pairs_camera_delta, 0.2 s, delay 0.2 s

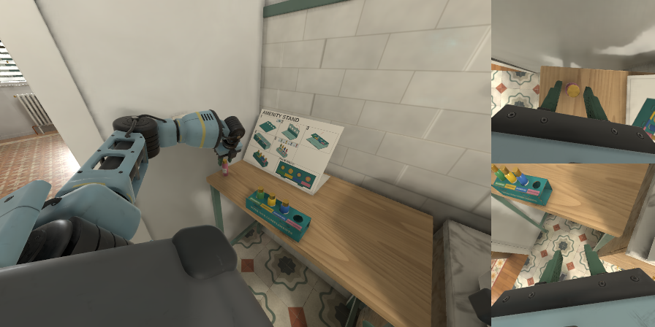R 216 261 246, 9 39 92, 98 10 -14, 42. L -99 -10 779, -26 59 77, 81 -30 50, 42. Base. Head 55 32. Camera 481, 0 -85 -53

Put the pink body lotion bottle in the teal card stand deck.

R: position x=+0 y=+0 z=+0 | L: position x=+0 y=+15 z=+10 rotation rx=+0.1 ry=+0.1 rz=+0.0 | base forward=+0 left=+0 turn_left=+0.0 | head pan=-0.2 tilt=+0.0
